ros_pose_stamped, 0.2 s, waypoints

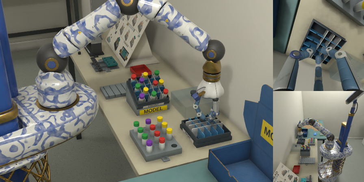R 456 -389 82, -1 0 -100, 31 95 -1, 17, tips 0 -16 147, 14 8 147, -15 8 147. Base. Camera -450 -1193 818, 52 71 -47, 80 -60 -2
pose: {position: {x: 0.4564, y: -0.3890, z: 0.0817}, orientation: {x: -0.159, y: -0.987, z: 0.003, w: 0.004}}
gripper: {position: 0.0174}
thumb: {thumb_x: 0.0000, thumb_y: -0.0163, thumb_z: 0.1469}
index: {index_x: 0.0141, index_y: 0.0084, index_z: 0.1467}
middle: {middle_x: -0.0151, middle_y: 0.0084, middle_z: 0.1471}
base: {forward: 0.0000, left: 0.0000, turn_left: 0.000}

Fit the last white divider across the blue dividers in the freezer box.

pose: {position: {x: 0.4689, y: -0.3696, z: 0.1146}, orientation: {x: -0.154, y: -0.988, z: 0.002, w: 0.004}}
gripper: {position: 0.0169}
thumb: {thumb_x: 0.0000, thumb_y: -0.0165, thumb_z: 0.1466}
index: {index_x: 0.0152, index_y: 0.0086, index_z: 0.1469}
middle: {middle_x: -0.0146, middle_y: 0.0083, middle_z: 0.1471}
base: {forward: 0.0003, left: 0.0000, turn_left: 0.000}
